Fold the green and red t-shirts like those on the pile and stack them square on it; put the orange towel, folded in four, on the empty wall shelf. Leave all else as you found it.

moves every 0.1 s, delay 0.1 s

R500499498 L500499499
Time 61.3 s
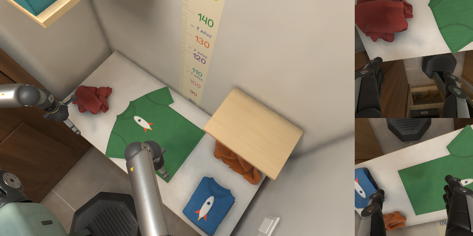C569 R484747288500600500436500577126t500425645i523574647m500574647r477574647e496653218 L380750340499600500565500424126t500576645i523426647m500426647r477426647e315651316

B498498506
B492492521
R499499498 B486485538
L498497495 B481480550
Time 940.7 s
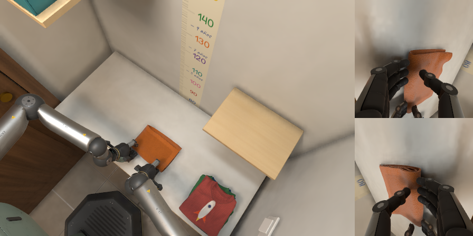C569 R480784291526586543445550433013t500484645i523515647m500515646r477515647e513694212 L451784314536586536552450569022t500521645i523481646m500481646r477481646e369694331

R499497500496500503500t500499500i500501500m500501500r500501500 L500497500495500504500t500502500i500498500m500498500r500498500
R500497499496500503500t500496500i500504500m500504500r500504500 L500498500496500504500t500505500i500495500m500495500r500496500
R500497499495500504500t500499500i500501500m500501500r500501500 L500498500496500503500t500502500i500498500m500499500r500499500
R500498500495499504500t500495500i500504500m500504500r500504500 L500498499495500503500t500504500i500496500m500496500r500496500
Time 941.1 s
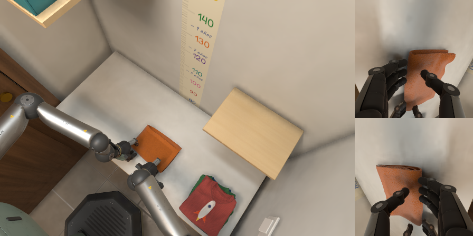C569 R480783291521590537443542430019t500481645i523518647m500518646r477518647e513693213 L451783315531590529555458572029t500524645i523477646m500477646r477477646e370693331

R499498500496499503500t500499500i500501500m500501500r500501500 L499498500495500504500t500502500i500499500m500499500r500498500
R499498500496500503500t500496500i500504500m500504500r500504500 L500498500496501504500t500505500i500496500m500495500r500495500
R500499500495500503500t500493500i500506500m500506500r500506500 L500498500496501503500t500507500i500493500m500493500r500493500
R500500500496500503500t500490500i500509500m500510500r500510500 L500500500496500503500t500509500i500491500m500491500r500491500
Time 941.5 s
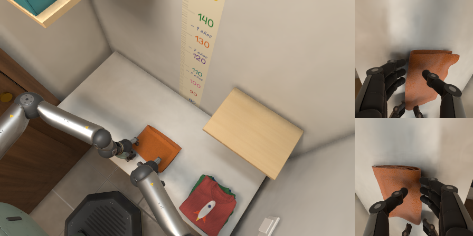C569 R480783291515594531441534427025t500478645i523521647m500521646r477521647e513691214 L451783314526594522557466575036t500528645i523474647m500474646r477474647e371692331

R500500500497500502500t500499500i500500499m500501500r500500499 L499500500497500503500t500501500i500499500m500499500r500499500
R500501500496500503500t500499500i500501500m500501500r500501500 L500501500497500503500t500502500i500499500m500499500r500499500
R500502501496500504500t500499500i500501500m500501500r500501500 L500502500496500503500t500502500i500499500m500499500r500499500
R500503501495499504500t500494500i500506500m500506500r500506500 L500503501495500504500t500505500i500495500m500495500r500495500
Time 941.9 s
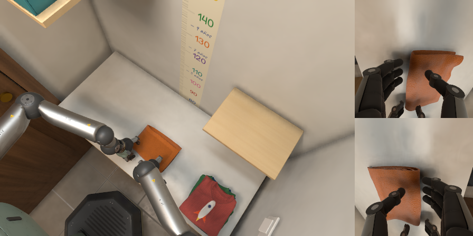C569 R480783291511596525440527425035t500472645i523525646m500526647r477526646e512691216 L451783315522596517559473576046t500533645i523469647m500469646r477469647e372691331

R500504500495499503500t500491500i500509500m500509500r500509500 L500504500495501504500t500504500m500496500r500496500
R500504500495500503500t500492500i500508500m500508500r500508500 L500504500495501503500
R500504499496500504500 L499504500496500503500
R499505500496500503500 L499505500497500503500
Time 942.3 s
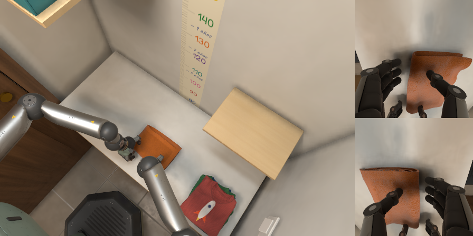C569 R481785291506598518439518423050t500466645i523533647m500533647r477533647e511691218 L451785315517598509560482578054t500537645i523465647m500465646r477465647e373692330

R500506500497500502500 L500506499497500503500
R500505499498500502500 L500506500497500502500
R499504499 L499504500
R498502498499500500500 L498502498
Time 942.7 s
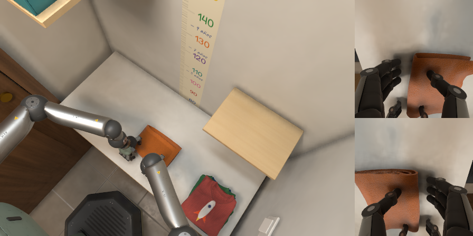C569 R481788291501599513438511422054t500463645i523535647m500536647r477535647e510692220 L451788315512599504561489579054t500537645i523464647m500465646r477465647e375693329

R497500496t500499500 L497500497
R496500494 L495500495500500501500
R495500493 L494500493
R494500492 L494500492
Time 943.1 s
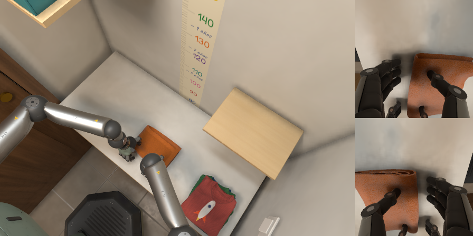C569 R480788290501599513438511422056t500462645i523535647m500536647r477535647e510693220 L450788314512599504561489579055t500538645i523464647m500465646r477465647e375693329

R494500492 L494499492
R494500492t500501499 L493499492
R494499492 L493500493
R495499494t500502499 L495500494
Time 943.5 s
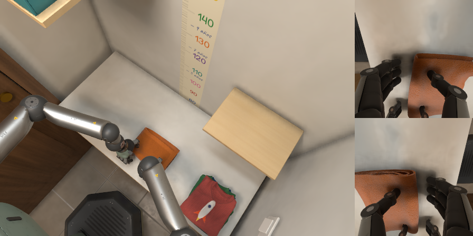C569 R477788287501599513438511422056t500461645i523535647m500536647r477535647e511693218 L448788311512599504561489579056t500538645i523464647m500465646r477465647e374694330

R496500496t500502500 L496500496t500499500
hold
hold
Rt500502500
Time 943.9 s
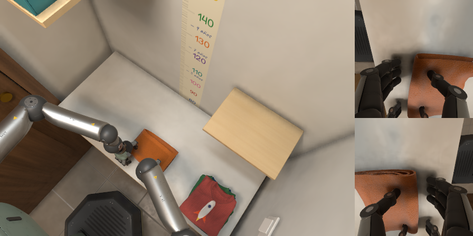C569 R476788285501599512438511422056t500462645i523535647m500536647r477535647e511694217 L447789309512599504561489578056t500538645i523464647m500465646r477465647e373694330

R499499499 Lt500498500
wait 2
B498500500
Rt500502501 B496500500
B494500500
Lt500498500 B493500500
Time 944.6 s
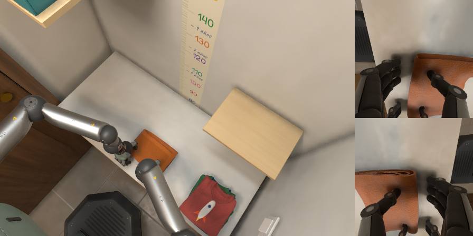C569 R475788284501599512438511422055t500462645i523535647m500536647r477535647e510694217 L446789308512599504561489578055t500538645i523464647m500465646r477465647e373694329

B492500500
Rt500502500 B492500500
Lt500498500 B491500500
B490500500
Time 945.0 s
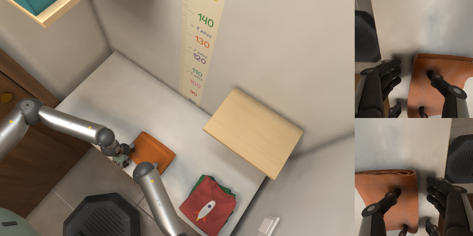C569 R473788282501599513438511422055t500463645i523535647m500536647r477535647e508693214 L444788306512599504561489578055t500538645i523464647m500465646r477465647e371694327

Rt500502499 B490500500
B490500500
B490500500
B491500500
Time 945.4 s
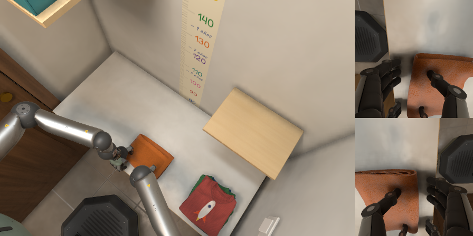C569 R470788278501599513438511422054t500463645i523535647m500536647r477535647e506694211 L441788302512599504561489578055t500537645i523464647m500465646r477465647e368694323

B492500500
B492500500
B493500500
B495500500
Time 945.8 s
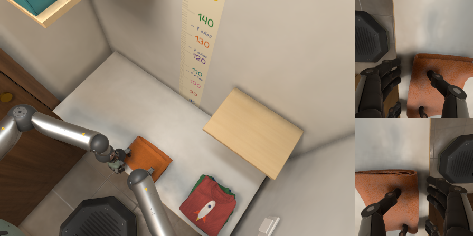C569 R468788275501599512438511422054t500463645i523535647m500536647r477535647e503694208 L439789299512599504561489579055t500537645i523464647m500465646r477465647e366694320

Rt500501500 B497500500
Rt500500501
Rt500500501
B499500500
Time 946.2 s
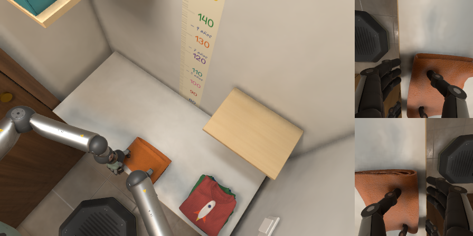C569 R467788274501599512438511422054t500463645i523535647m500536647r477535647e502694206 L438788298512599504561489578055t500537645i523464647m500465646r477465647e365694319

B497500500
Rt500499500 Lt500499500 B495500500
Rt500500499 B493500500
B492500500
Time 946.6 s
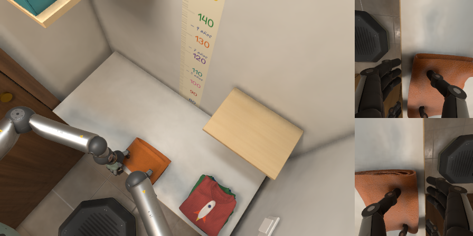C569 R467788273501599513438511422056t500462645i523535647m500536647r477535647e502693206 L437788297512599504561489579055t500537645i523464647m500465646r477465647e364694318

B492500500
B491500500
B490500500
B490500500
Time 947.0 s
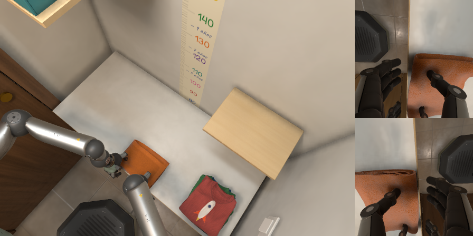C569 R464788270501599512438511422056t500462645i523535647m500536647r477535647e499694203 L435789294512599504561489579055t500537645i523464647m500465646r477465647e362694315

B490500500
Rt500502500 B490500500
B491500500
Lt500500499 B491500500
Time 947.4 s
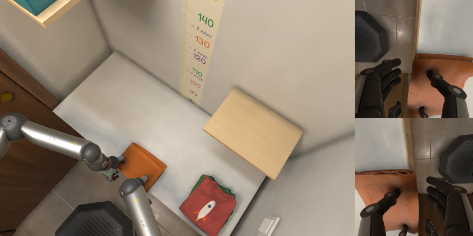C569 R461788267501599512438511422056t500462645i523535647m500536647r477535647e497694199 L432788291512599504561489578055t500537645i523464647m500465646r477465647e359694312

B492500500
B494500500
Lt500499500 B495500500
B496500500
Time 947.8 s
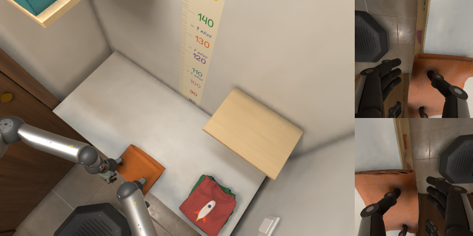C569 R459788264501599513438511422055t500462645i523535647m500536647r477535647e495694196 L430788288512599504561489578055t500538644i523464647m500465646r477465647e357694309

Lt500499501
B499500500
B497500500
Lt500498500 B495500500
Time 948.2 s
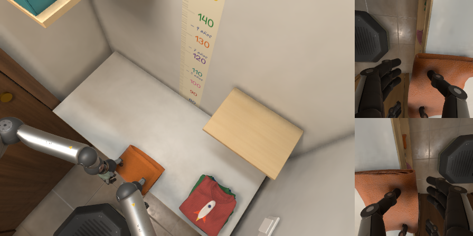C569 R459788263501599512438511422055t500462645i523535647m500536647r477535647e494694196 L430789287512599504561489579056t500538645i523464647m500465646r477465647e356694308

B494500499
Rt500502501 B495500499
hold
Lt500498500
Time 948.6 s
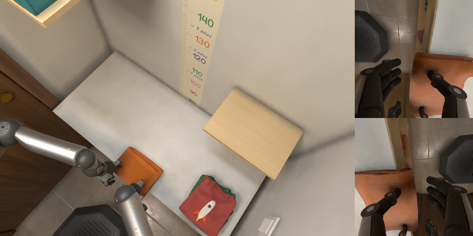C569 R457788261501599513438511422055t500463645i523535647m500536647r477535647e493694193 L428788285512599505561489578055t500538645i523464647m500465646r477465647e355694306

Lt500498500
Rt500501500
hold
Rt500499500 L499499499
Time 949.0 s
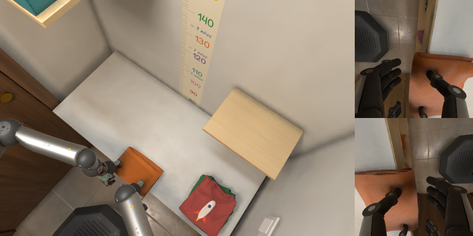C569 R458788261501599512438511422053t500464645i523535647m500536647r477535647e492694194 L429789285512599504561489578054t500536645i523464647m500465646r477465647e355694306

hold
Rt500499499 Lt500501500
Rt500499499
hold
R499499499501500499500t500498500i500501500m500501500r500501500 L499499499501500499500t500502500i500499500m500499500r500499500
R499499499503500498500t500497500 L499499499502500497500
R499500499505500497500t500496500i500502500m500502500r500502500 L498501499504500496500t500503500m500498500r500498500
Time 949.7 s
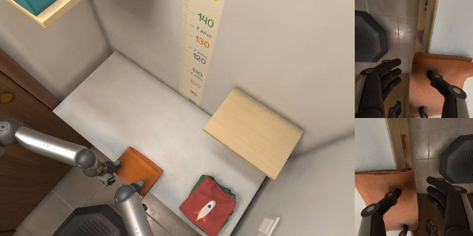C569 R458788261502599513438511422054t500463645i523535647m500536647r477536647e493694193 L428788285512599505561488578054t500537645i523464647m500465646r477465647e355694306

R500501499508500496500m500501500 L498501498506499494500i500499500
R500502498509500495500t500496500i500502500m500502500r500502500 L498501499507499492500t500504500i500498500m500498500r500498500
R499502498509501495500 L498502499507500492500
R499502499509501495500t500496500i500502500m500502500r500502500 L498502498507500493500t500504500i500498500m500498500r500498500
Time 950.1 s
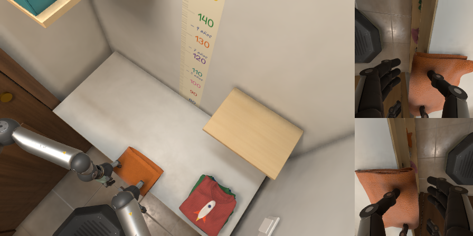C569 R458789261508597523439523424058t500461644i523537647m500537646r477537647e494695189 L428789285521597513559477577058t500539645i523463647m500463646r477463646e351696307

R499502499509500495500t500497501 L498502499507499493500
R500502499509500494500i500502500m500502500r500502500 L499502499508499492500i500498500m500498500r500498500
R499503499509500494500t500500501i500502500 L499503499508499492500t500501500
R499503499509501494500t500500499i500503500m500502500r500502500 L498504499508499493500i500497500m500498500r500498500
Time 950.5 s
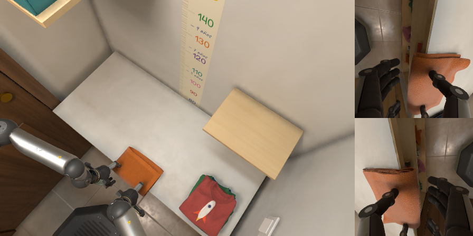C569 R458790261515592536441538428064t500457645i523538647m500539646r477539646e495698185 L428790285531592524555462574063t500542645i523461646m500461646r477461646e348698308

R500504499509501493500t500500499i500502500 L499503500508500494500i500498500r500498500
R500504500509500493500t500499500i500502500m500502500r500502500 L500503500508500493500t500502500i500498500m500497500r500497500
R500503501509500494500m500502500r500502500 L500504500508499493500r500498500
R500503500508501494500t500498500i500502500m500502500r500502500 L500504500508499493500t500502500i500498500r500498500
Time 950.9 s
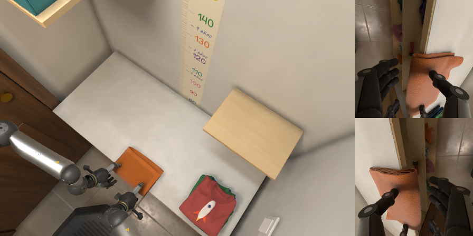C569 R458792262525584548446553435065t500457645i523541647m500540646r477540646e496701181 L428792286540585535550448569065t500542645i523459646m500460646r477459646e345701307

R501504500508501494500m500502500r500502500 L501503501509500493500
R501504502509500493500i500502500m500502500r500502500e500494506 L501503502509500493500t500502500i500498500m500498500r500498500e507494500
R502503504509500493500t500499500e499489515 L502503504508499493500
R504502506508501494500t500499500e497487521 L503503505507499494500i500498500
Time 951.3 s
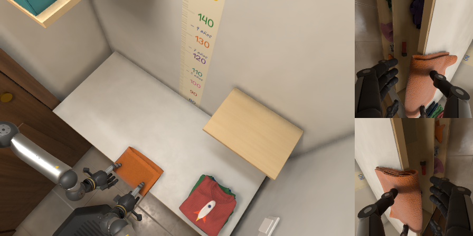C569 R459794263533575557451565442069t500456645i523542647m500543646r477542646e496702180 L429794287548575546544434561068t500544645i523458646m500458646r477458646e346702307

R505501507508501495500i500501500m500501500r500501500e494488524 L505502507507499494500i500499500
R506500508507500496500 L506500508506500495500
R507499509505500497500 L507499509505500496500
R507498510504501497500 L507499509504500497500
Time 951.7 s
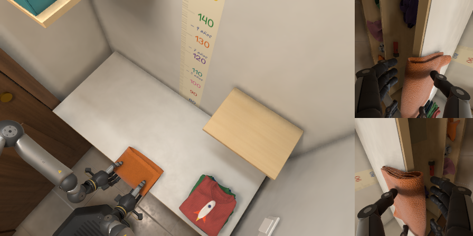C569 R462794266539566565456575450070t500455645i523543647m500543646r477543646e494696189 L431794290554565553537425554071t500545645i523456646m500457646r477457646e354697306

R505499507503501498500 L505499507502500498500
R503498505502500499500t500502500i500499500m500499500r500499500 L503498505501500499500t500498500i500501500m500501500r500501500
R501497501t500506500i500497500m500497500r500497500 L501497501t500494500i500503500m500503500r500503500
R499496499t500503500 L499496499t500497500
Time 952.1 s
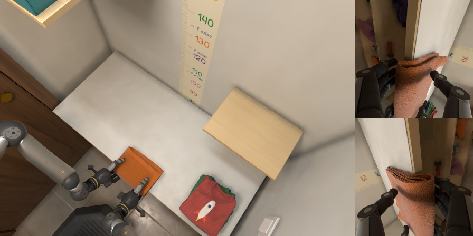C569 R465794269541561567458578454070t500455645i523543647m500543646r477543646e492695193 L434794294556561556535422551070t500545645i523457646m500457646r477457646e358694305

R498496498t500505500m500497500r500497500 L498496498t500495500i500503500m500503500r500503500
R498496498t500501500m500499500r500499500 L499496498t500499500i500501500m500501500r500501500
Rt500501500m500499500r500499500 L499497499t500499500i500501500m500501500r500501500
R499497499t500505500i500497500m500497500r500497500 L498497499t500495500i500503500m500503500r500503500
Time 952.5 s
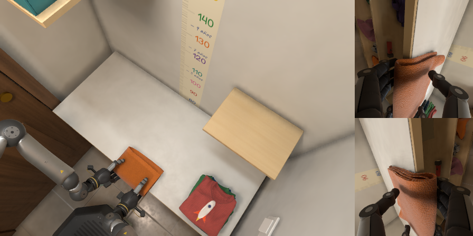C569 R464793269541561568458578454063t500459645i523541647m500541646r477541646e493694193 L434793293556561556535421551063t500541645i523459646m500459646r477460646e357694305

R499497498t500501500i500499500m500499500r500499500 L498497498t500499500i500501500m500501500r500501500
R498497498t500504500i500496500m500496500r500496500 L498497498t500496500i500504500m500504500r500504500
R498497498t500501500i500499500m500499500r500499500 L498497498t500499500i500501500m500501500r500501500
R498497498t500505500i500498500m500498500r500498500 L499497498t500494499i500503500m500503500r500503500
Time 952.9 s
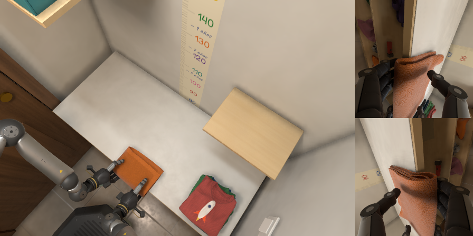C569 R464792269541561568458578454059t500461645i523539647m500539646r477539647e493694193 L434792293556561556535422551060t500538645i523461647m500461646r477461646e356694306

R498497498t500501500 L499497498t500498500
R498497498t500504500i500495500m500495500r500495500 L498498498t500495500i500505500m500506500r500505500
R498497498t500505500i500492500 L498498498t500496500i500505500r500505500
R498498498i500489500m500493500r500492500 L498498498t500496500i500507500m500507500r500507500
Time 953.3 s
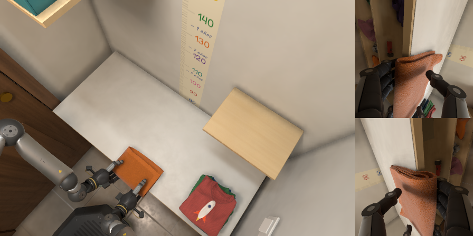C569 R463791268541561568458578454055t500464645i523537647m500537647r477537647e493693192 L433791292556561556535422551053t500535645i523464647m500464646r477464647e355694306

R498498498t500505500i500494500m500491500r500491500 L498497498t500495500
R498498498t500507500i500495500m500489500r500489500 L498498497t500493500i500507500m500507500r500507500
R497498497t500505500i500495500m500495500r500495500 L498498497t500496500m500505500
R497498497t500507500i500492500m500495500r500495500 L498498497t500494500i500507500m500507500r500507500
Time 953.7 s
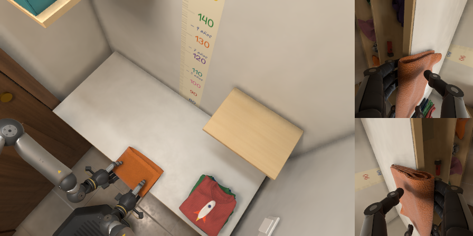C569 R463790268541561568458578454039t500470645i523528647m500527647r477527647e493693192 L433790291556561556535421551041t500530645i523471647m500471646r477471647e355694306

R497498497i500495500m500495500r500495500 L498498497
Rt500505500i500495500r500495500 Lt500496500i500505500m500505500r500505500
Rt500505500i500495500m500495500r500495500 L499499499t500496500i500505500m500505500r500505500
Rt500502500i500499500m500499500r500499500 Lt500496500i500505500m500505500r500505500
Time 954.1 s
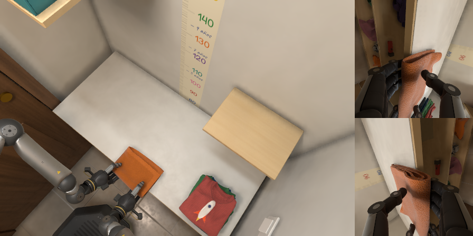C569 R462790267541561568458579454027t500476645i523521647m500521647r477521647e493692193 L432790290556561556535422551029t500524645i523478647m500478646r477477647e354694306

Rt500506498i500497499m500497499r500497499 L499499499t500496500
Rt500501500i500498500m500499500r500498500 Lt500495499i500503499m500502499r500503499
Rt500503500m500499500 Lt500489496i500506498m500505498r500506498
Rt500507498i500496499m500496499r500496499 Lt500486495i500508498m500507498r500508498
